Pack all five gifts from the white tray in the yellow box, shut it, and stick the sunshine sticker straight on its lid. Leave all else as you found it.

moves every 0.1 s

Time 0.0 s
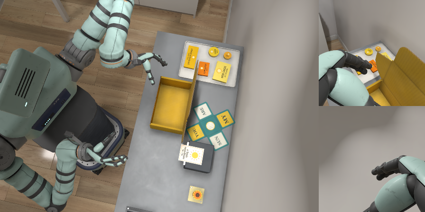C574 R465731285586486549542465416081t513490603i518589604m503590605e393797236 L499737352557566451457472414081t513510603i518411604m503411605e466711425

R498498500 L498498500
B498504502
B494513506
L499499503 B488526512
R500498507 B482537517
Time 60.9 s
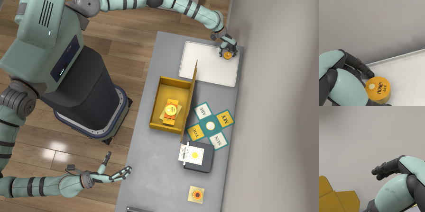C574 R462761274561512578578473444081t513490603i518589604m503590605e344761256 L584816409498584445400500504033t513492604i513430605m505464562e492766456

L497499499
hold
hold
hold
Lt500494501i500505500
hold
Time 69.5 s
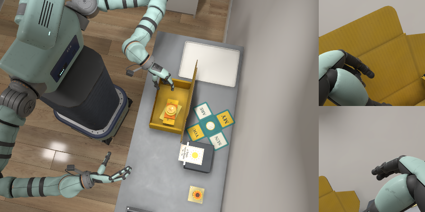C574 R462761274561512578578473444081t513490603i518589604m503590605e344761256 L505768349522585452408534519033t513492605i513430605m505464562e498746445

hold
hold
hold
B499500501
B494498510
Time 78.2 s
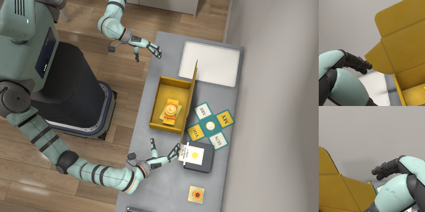C574 R505761291520545587598499478081t513490603i518589604m503590605e409776274 L488768382533585459406534496081t512510603i518412605m503410605e457745473

R502500500t500502501i500498501m500497500 L507492494t500492501i500503501m500503500
R505501498t500508501i500492501m500492500 L516485487t500487501i500509501m500509500
R508503496t500511501i500489501m500488500 L522479479501502499500t500484501i500512500m500512500
R510505495t500512500i500488500m500488500 L526473473501504498500t500487500m500512500
R512507495t500512500i500489500m500488500 L528470469501505497500t500494500i500504498m500512500
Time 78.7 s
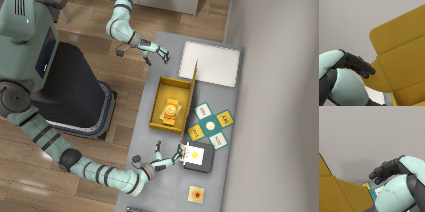C574 R510764289520545587598499479062t513502604i518576605m503577605e412774276 L499758371532585459406535500057t513493604i517425606m503423605e460742464

R512509495t500508500i500495500m500493500 L527469468502507497500t500494500i500506499m500510500
R511509497t500509500i500494500 L527469467502508496500i500505500m500505500
R510509499t500503500i500499500m500498500 L527470466501508496500i500506500m500504500
R509507500t500503500i500499500 L528474466501507496500t500497500i500501500m500501500
R508505501t501514498i500492499m500494499 L530477466502507496500t500493500i500503500m500502500e501489460
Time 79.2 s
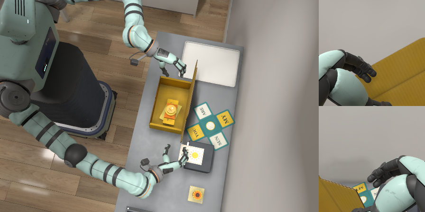C574 R516769287520545587598499479047t513511604i518570605m504570605e418770280 L515744352531586459409540514045t513488604i517431605m503432605e463737446

R506504502t500501500i500498500m500498500 L532481467501505496500t500499500i500501500m500501500e498489459
R505502503t500505500i500496500m500497500 L532485470500504497500t500502500
R504501503t499494500i500502500m500500501 L526489477500502498500
R503501503t500495500 L519493485
R501499503 L510496493
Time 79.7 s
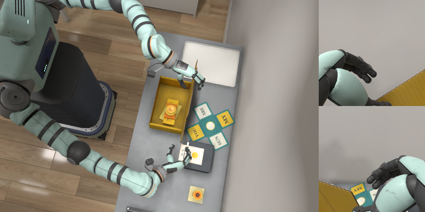C574 R520772287520545587598499479043t513512604i518567605m504568606e421767283 L530738339531586459411541519044t512489604i517432605m503432605e461732426

hold
Rt500499500
hold
hold
hold
L498499501
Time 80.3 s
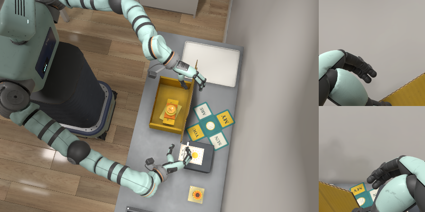C574 R520772288520545587598499478044t513511604i518568605m504568606e421767283 L530738338532585458411542519044t512489604i517432605m503432605e460732425

hold
hold
L498506502t500497500i500503500m500503500
L498513502t500495500i500505500m500505500
L498516502m500505500
L498517502t500496500i500505500m500505500
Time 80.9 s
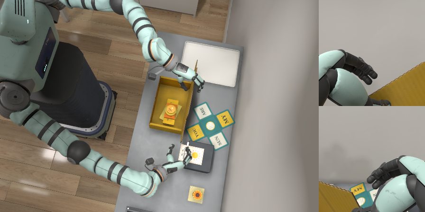C574 R520772288520545587598499478044t513511604i518568605m504568606e421767283 L530743338532585458411542519037t513485604i517436605m504437605e461735426

L499515502t500496500i500505500m500505500
L498513502t500496500i500505500m500505500
R497498502 L498507502t500496500i500505500m500505500
Lt500496500i500505500m500505500
Lt500496500i500505500m500505500
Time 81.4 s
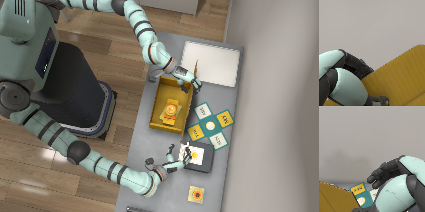C574 R519772288520545587598499478044t513511604i518568605m504568606e421767283 L530749339532585458411542519024t513480605i517443605m504444605e462738427

Lt500496500i500505500m500505500
Lt500495500i500505500m500505500
Li500505500m500505500
Lt500495500i500505500m500505500
Lt500495500i500505500m500505500
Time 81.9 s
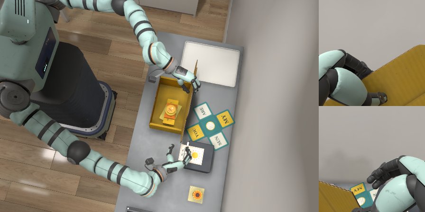C574 R519772288520545587598499478044t513511604i518568605m504568606e421767283 L530749339532585458411542519010t513474605i517451605m504452605e462738427

Lt500495500i500506500m500505500
L498498502500500499500t500495500i500506500m500505500
L495499503499500495500t500495500
L492500503498500490500t500497499i500503499m500501499
L489502504497500486500t501491497i500507497m500501499
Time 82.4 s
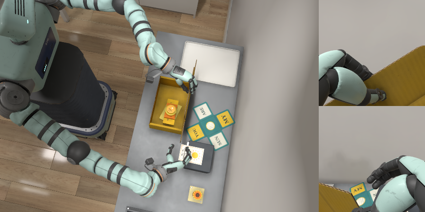C574 R519772288520545587598499478044t513511604i518568605m504568606e421767283 L528749339538582457415549518003t513471605i518454607m504458605e462740430

L487503504496500483500t501486494i499510495m500503497
L486505505496500482500t501483494i499509496m500503498e502520514
L486506504496500481500t501484494i499507496
L487507504495500481500i500506497m500501500
L487508504495500481500i500506497
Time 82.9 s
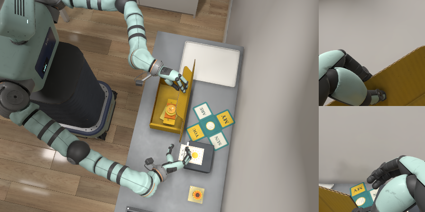C574 R519771288520545587598499478044t513511604i518568605m504568606e421767283 L521751340562562452435575514000t513471605i517458605m503459604e463751437

L487510504496500481500
L488511504496500481500
L489512504495500481500e495525503
L490513504495500481500e494523502
L491515504496500481500e493523499
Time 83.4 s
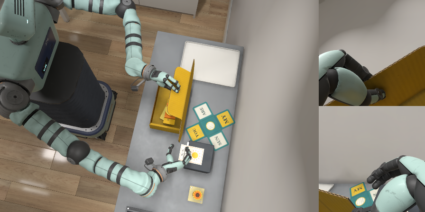C574 R519771288520545587598499478044t513511604i518568605m504568606e421767283 L515756342579534448465593507000t513469604i517458605m503458604e461765440

L493518503496500481500i500506497m500503498e493523497
L496523503496500481500e492523493
L499528502496500482500e491523489
L501525501497500485500t500488496i499505497m501505498e492518487
L503520501498500489500e494512487
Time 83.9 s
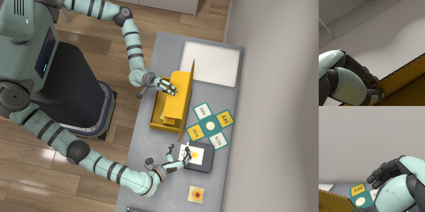C574 R519772288520545587598499478044t513511604i518568605m504568606e421767283 L513766342585503447497600501000t513469604i518458605m503456605e457776437

L503512501
L501506501500500499500
L501504501
hold
hold
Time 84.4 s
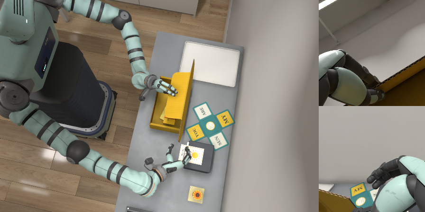C574 R519771288520545587598499478044t513511604i518568605m504568606e421767283 L514768342585497447504600499001t512469604i517457606m504454606e456778434

L500498501501500505500t501491497i500502499m500506497
L498493502502500508500t500497499i500501500m500502499
L498488502502501509500t500501500i500499500m500499500
L498485502502500509500t500502500i500499500m500498500
L498483501502500509500t500502500i500498500m500497500
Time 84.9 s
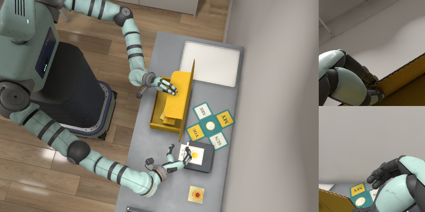C574 R520772288520545587598499478044t513511604i518568605m504568606e421767283 L513764342584508447492600502003t512470604i517457606m503454606e457776438

L498483502502500508500t500503500i500497501m500497500
L490483503502500506500t500505500i500492500m500494500
L481481506t501511500i500482499m500490500e502494509
L479482511499501502500t501515500i500477496m500487500e502495512
L483483516499502504500t501516500i500477496m500486500
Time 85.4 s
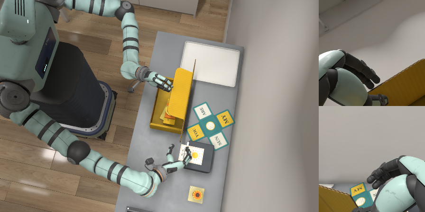C574 R519771288520545587598499478044t513511604i518568605m504568606e421767283 L507756344583517447482598504026t513481604i517441605m503443605e459772443

L493486526498503509500t500510500i500489500m500489500
L502488535497505513500t500504500i500498502m500494500
L505489537496506515500e498486539
L505490536496506516500t500499500i500503501e497482537
L505491533496506516500e495481535
